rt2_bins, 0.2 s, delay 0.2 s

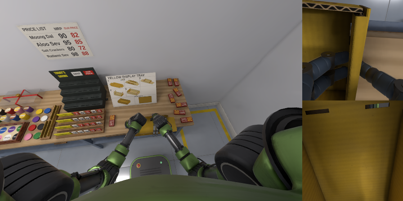R 415 -70 37, 0 14 -99, -100 1 0, 126, tips 0 -91 134, 12 88 137, -12 87 138. L 418 111 25, 12 3 -99, 2 100 3, 4, tips 0 10 141, 12 -11 144, -12 -11 144. Base. Camera 101 -9 945, 52 -6 -85, -12 -99 0

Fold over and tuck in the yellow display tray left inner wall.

0 128 128 128 128 128 128 0 128 128 128 128 128 128 128 128 128 128 129 128 124 129 128 255 128 128 128 128 128 128 128 128 128 128 128 128
